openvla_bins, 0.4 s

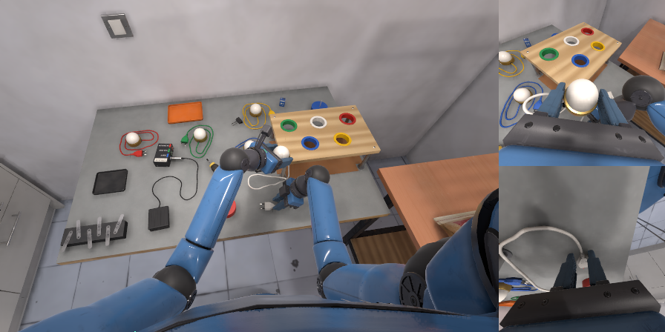R 107 142 932, -47 48 73, 0 83 -55, 24. L 102 -37 800, 63 -12 77, 64 64 -43, 61. Base. Head -11 56. Camera 1731, 0 -55 -83

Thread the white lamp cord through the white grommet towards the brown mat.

128 131 133 128 129 127 66 128 128 128 128 128 128 139 128 128 128 128 128
